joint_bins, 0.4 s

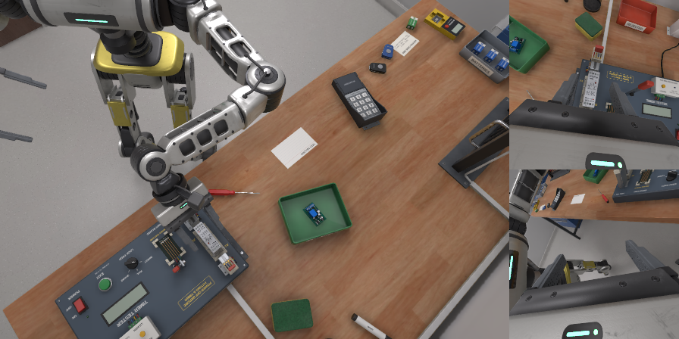R joints 61 53 -35 122 -62 77 -2, 347 -90 244, -5 81 -58, 91 -20 -36, 110. L joints 92 43 -85 92 -130 97 88, 583 301 167, 49 46 -74, 68 -73 0, 60. Torso joints 425. Camera 698 377 876, -36 3 -93, -4 100 5

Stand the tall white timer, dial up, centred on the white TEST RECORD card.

128 128 128 128 128 128 128 255 117 129 124 124 120 116 131 139 128
